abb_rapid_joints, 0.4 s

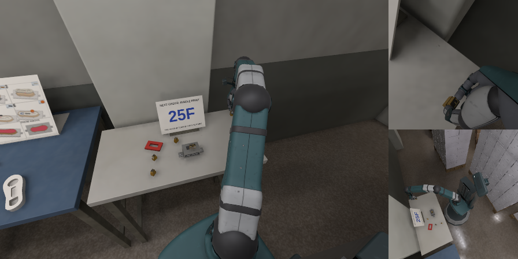R joints 38 41 62 76 -18, 513 -348 905, -56 20 -81, 76 -27 -59, 0, tips 17 49 120, 16 74 108, 6 44 75. Torso joints 467. Base. Head -27 44. Camera 14 134 1423, 64 -33 -70, -45 -89 0
MoveAbsJ [37.9,40.7,62.2,76.4,-18.2], vmax, fine, tool0;
g_MoveTo 0.0;
Set_thumb [17.4,48.7,119.9];
Set_index [16.3,73.7,108.4];
Set_middle [6.2,43.6,74.5];
Set_torso [467.3];
Set_base [0.0,0.0,0.0];
Set_head [-27.0,44.0];

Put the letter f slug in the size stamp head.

MoveAbsJ [30.2,20.8,91.3,63.3,-12.4], vmax, fine, tool0;
Set_thumb [18.9,56.8,116.0];
Set_index [16.8,69.2,107.2];
Set_middle [6.2,43.6,74.6];
Set_base [0.1,0.0,0.0];
